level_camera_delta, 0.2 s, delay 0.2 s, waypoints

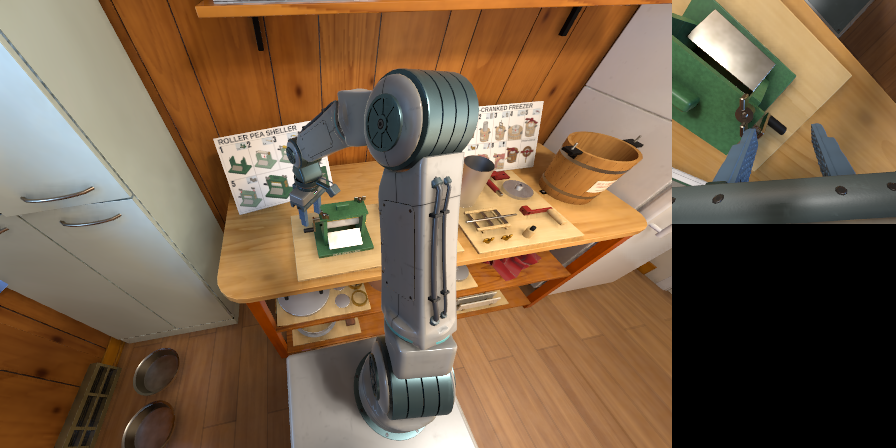R -76 536 516, -1 100 0, -52 0 -85, 53. Base. Camera 721, 0 74 67, 100 0 0

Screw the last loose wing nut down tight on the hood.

R523501517501493500501 B500500500
